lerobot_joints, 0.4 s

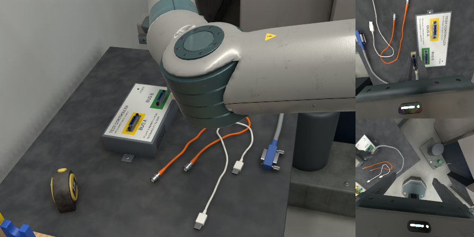R joints 106 -3 -86 57 -79 101 -119, 672 88 388, 0 0 -100, 0 -100 0, 128. L joints 69 46 -68 72 74 -91 161, 702 431 97, 1 0 -100, 67 74 1, 17. Torso joints 744. Camera 47 727 622, 69 -31 -65, -47 -88 -8
{"right_j1.pos": 105.6, "right_j2.pos": -2.6, "right_j3.pos": -85.6, "right_j4.pos": 57.1, "right_j5.pos": -78.8, "right_j6.pos": 101.4, "right_j7.pos": -118.6, "right_grip.pos": 100, "left_j1.pos": 69.1, "left_j2.pos": 46.4, "left_j3.pos": -67.6, "left_j4.pos": 72.1, "left_j5.pos": 73.9, "left_j6.pos": -91.3, "left_j7.pos": 160.7, "left_grip.pos": 13, "t1.pos": 744.0}

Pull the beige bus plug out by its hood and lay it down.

{"right_j1.pos": 105.6, "right_j2.pos": -2.6, "right_j3.pos": -85.6, "right_j4.pos": 56.9, "right_j5.pos": -78.9, "right_j6.pos": 101.4, "right_j7.pos": -118.7, "right_grip.pos": 100, "left_j1.pos": 64.4, "left_j2.pos": 47.2, "left_j3.pos": -68.9, "left_j4.pos": 77.1, "left_j5.pos": 73.1, "left_j6.pos": -87.6, "left_j7.pos": 169.9, "left_grip.pos": 0, "t1.pos": 744.2}
